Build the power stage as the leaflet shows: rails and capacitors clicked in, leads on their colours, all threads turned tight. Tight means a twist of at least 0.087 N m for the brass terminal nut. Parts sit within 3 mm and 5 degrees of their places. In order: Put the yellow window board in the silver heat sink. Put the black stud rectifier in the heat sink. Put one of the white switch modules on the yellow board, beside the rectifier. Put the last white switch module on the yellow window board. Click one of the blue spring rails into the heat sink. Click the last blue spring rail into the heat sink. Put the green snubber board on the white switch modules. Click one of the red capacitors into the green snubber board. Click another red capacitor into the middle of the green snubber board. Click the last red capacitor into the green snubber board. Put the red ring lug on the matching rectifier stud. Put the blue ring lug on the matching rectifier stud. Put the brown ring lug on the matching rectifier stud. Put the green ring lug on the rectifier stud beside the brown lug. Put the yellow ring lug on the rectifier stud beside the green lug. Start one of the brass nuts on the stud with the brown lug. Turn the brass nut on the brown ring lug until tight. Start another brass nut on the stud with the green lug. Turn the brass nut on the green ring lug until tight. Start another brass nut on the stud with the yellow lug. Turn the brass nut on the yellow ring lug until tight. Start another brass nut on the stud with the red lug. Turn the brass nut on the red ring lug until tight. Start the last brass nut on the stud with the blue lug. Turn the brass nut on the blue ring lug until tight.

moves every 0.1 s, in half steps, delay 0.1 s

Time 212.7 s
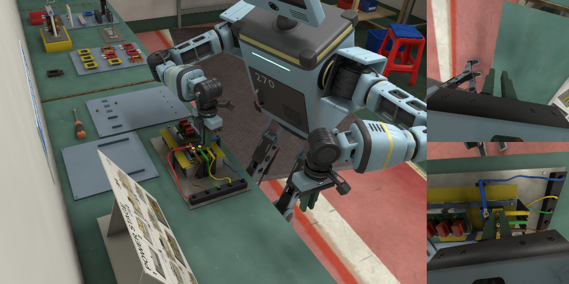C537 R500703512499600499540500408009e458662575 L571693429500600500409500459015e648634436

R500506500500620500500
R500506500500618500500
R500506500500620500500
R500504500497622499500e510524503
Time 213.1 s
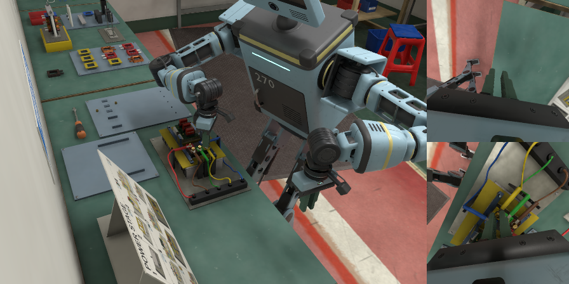C537 R500703512499600500454499411009e460667575 L571693429500600500409500459015e648634436

R500504500497622499500
R500504500500620500500
R500504500500618500500
R500504500498620501500
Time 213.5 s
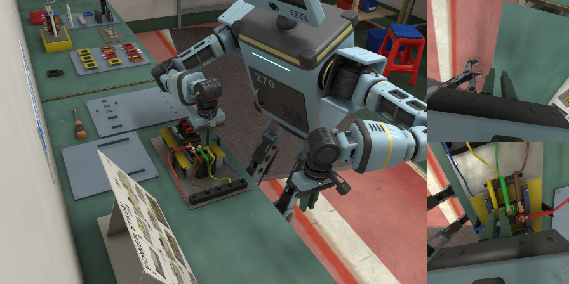C537 R500703512499600500400499492009e463673575 L571692429500600500409500459015e648634436

R500504500498620501500
R500504500499622498500
R500504500499618498500e515522501
R500504500498616501500e504508501
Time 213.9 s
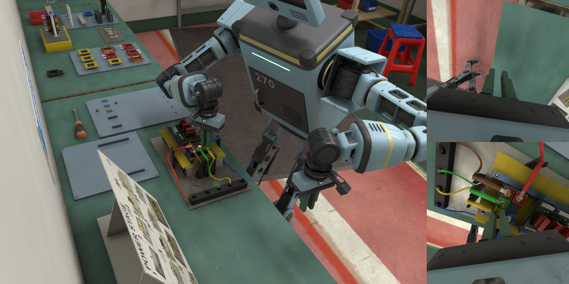C537 R500703512499600500424500565009e467679574 L571692429500600500409500459015e648634436

R500504500498616501500e501502502
R500504500499614498500e501502502
R500504500499614498500e501502502
R500504500498614501500e500502500
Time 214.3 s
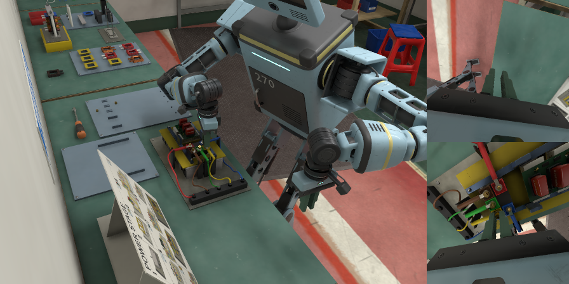C537 R500703512499600500510500600009e467679574 L571692429500600500409500459015e648634436

R499504498498580501500
R499504498500534500500e501500502
hold
hold
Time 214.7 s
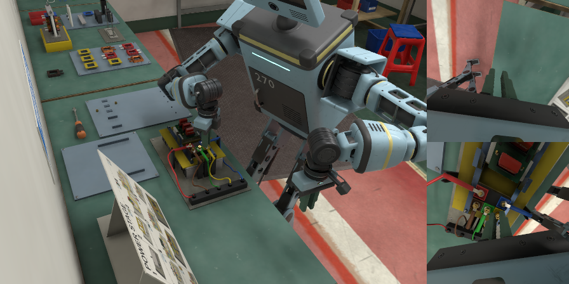C537 R500703512499600500544501590009e467679574 L571692429500600500409500459015e648633436

R500500500
hold
hold
hold
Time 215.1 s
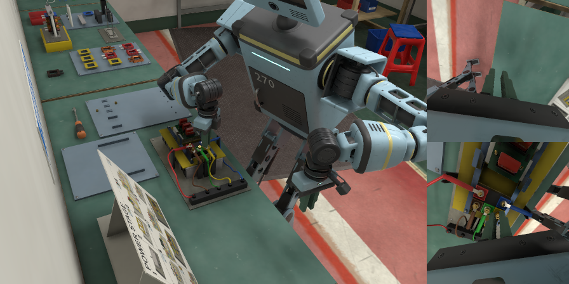C537 R500703512499600500544501590009e467679574 L571692429500600500409500459015e648633436

hold
R501502497500450500510e465444504
R502504499500400500505e437386503
R500504500500384500500e446376503
R498500501502384499500e470418500
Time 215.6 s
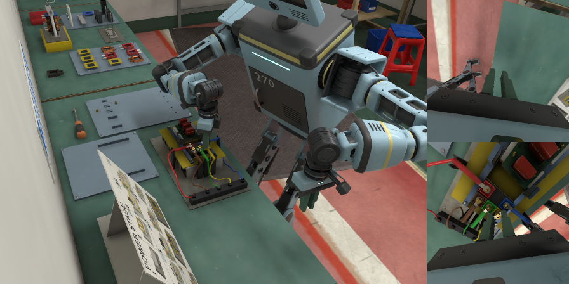C537 R500704511498600499498501600014e458661575 L571693429500600500409500459015e648633436

R498498501502382499500
R501500502502380499500
R500498500500382500500e496478499
R500498500502382499500
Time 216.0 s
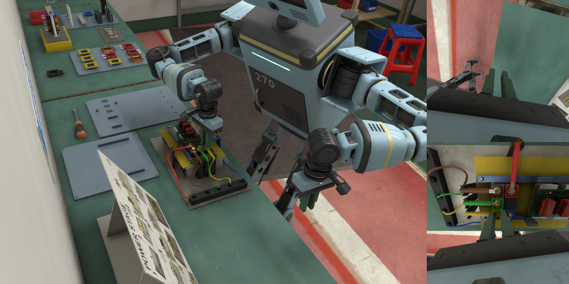C537 R500704512499600499421499561014e456654574 L571692429500600500409500459015e648633436

R500498500502382499500
R500500500500382500500
R500500500500382500500
R502500495500382500500e498480494
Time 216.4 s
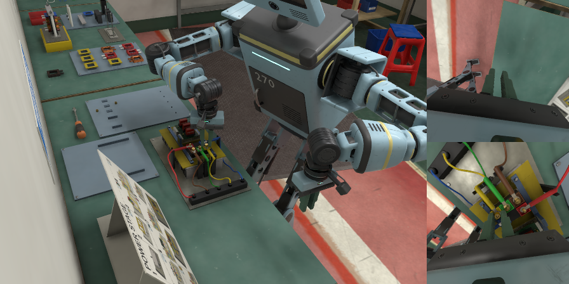C537 R500704512499600499403499477014e455651574 L571692429500600500409500459015e648633436

R501500497500380500500
R500498500500382500500
R499498503500382500500
R500500500500382500500
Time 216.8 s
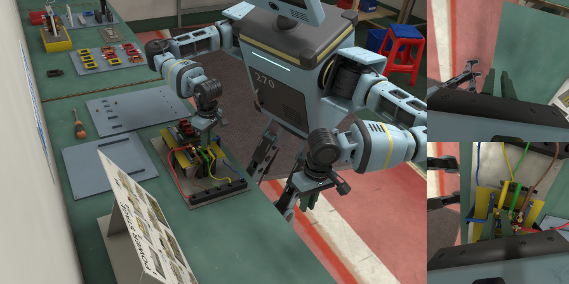C537 R500703512499600499457499410014e455648574 L571692429500600500409500459015e648633436

R500500500501382502500e499482496
R499500498501380502500
R500498500500380500500
R500500500502382499500
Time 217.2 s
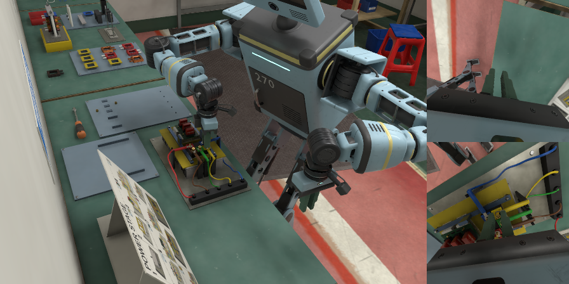C537 R500703511499600499544500410014e454645574 L571693429500600500409500459015e648634436

R500500500500382500500e501488497
R500500500500382500500
R500498500500384500500
R500500500500392500500
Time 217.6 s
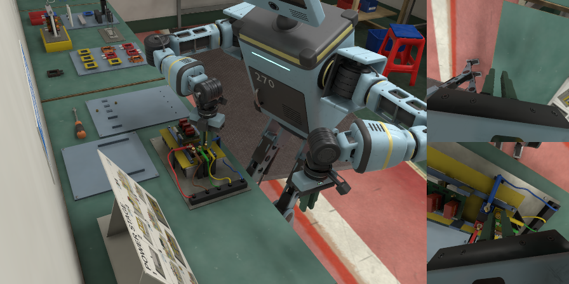C537 R500703512499600499597501478014e454643573 L571692429500600500409500459015e648633436

R500500500500430500500
R498500501500474500500
hold
hold
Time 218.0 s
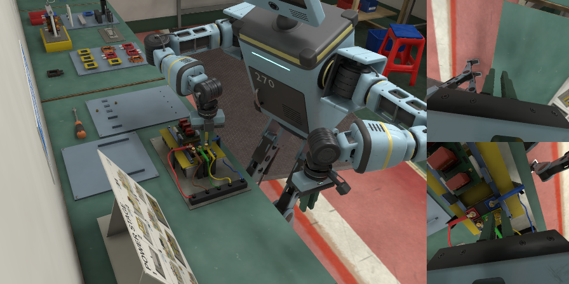C537 R500703512499600499598501520014e454643574 L571693429500600500409500459015e648633436

R500500500500548500486e501496497
R500500500500596500500
R500500500500612500500
R500500500500612500500
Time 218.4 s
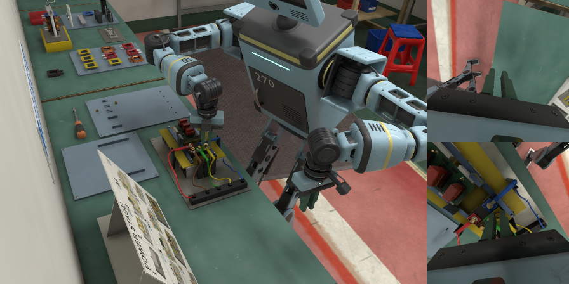C537 R500703512499600499597501475009e454643574 L571693429500600500409500459015e648633436

R500500500500614500500e502506499
R500500500500616500500
R500500500500618500500
R500500500500620500500e500508500
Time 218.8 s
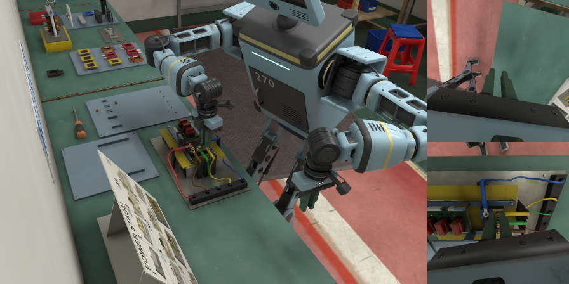C537 R500703512499600500543500409009e455646574 L571692429500600500409500459015e648633436

R500500500500618500500
R500500500500618500500
R500500500500618500500
R500500500500620500500e501510502
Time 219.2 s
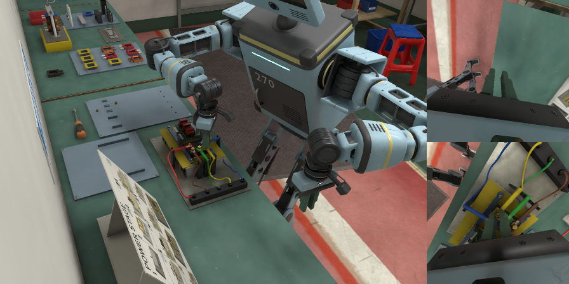C537 R500703511499600500456499410009e455648574 L571693429500600500409500459015e648633436

R500500500500620500500
R501500502498618501500
R501500502498616501500
R501500502500618500500e501510502
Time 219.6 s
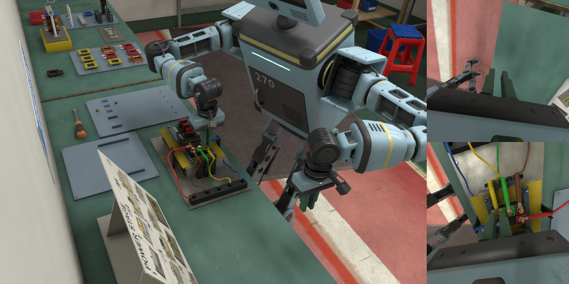C537 R500703511499600499402499478009e455651574 L571693429500600500409500459015e648633436

R500500500499620498500
R500500500499618498500
R500500500500618500500
R502500499500620500500e504514499
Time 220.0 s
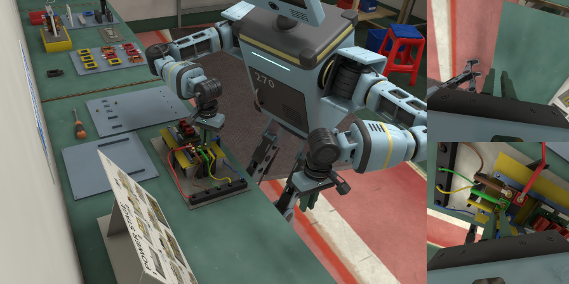C537 R500703512499600499422500563009e456655574 L571693429500600500409500459015e648633436

R502500499497618499500
R502500499497618499500
R503500501500618500500e504516501
R502500499500616500500
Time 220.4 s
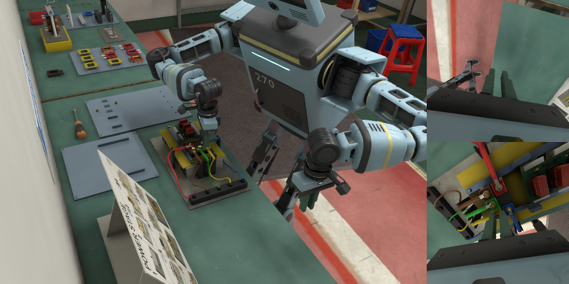C537 R500703512499600500512500599009e457658575 L571692429500600500409500459015e648633436

R502500499497578499500
R502500499497530499500
R500500500500506500500
hold
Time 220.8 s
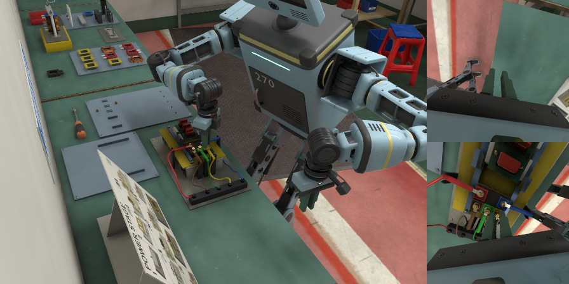C537 R500703512499600499546501589009e457660575 L571692429500600500409500459015e648633436

R500500500500496500510
R500500500500460500505
R500500500500412500500
R500500500500388500500e493476498
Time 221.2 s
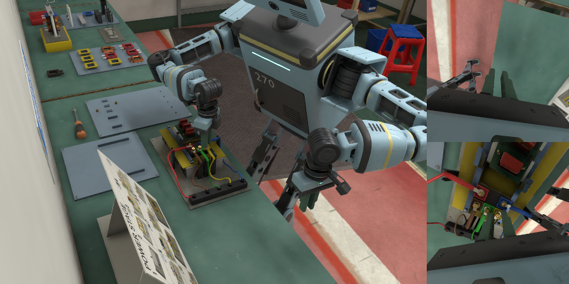C537 R500703512499600499525501597014e457659575 L571693429500600500409500459015e648633436

R500500500500382500500
R500500500501382502500
R500500500501382502500
R500500500502382499500e496480499
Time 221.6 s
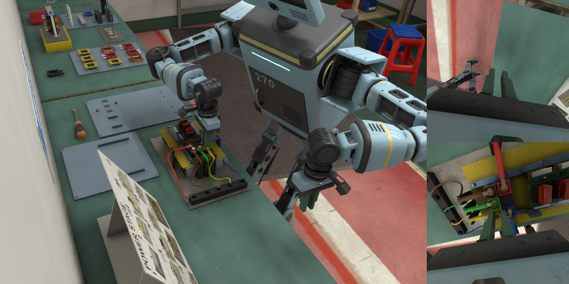C537 R500703512499600499441500581014e456655574 L571692429500600500409500459015e648633436

R500500500502382499500
R498500501500382500500
R500500500500382500500
R500498500501384502500e497480497
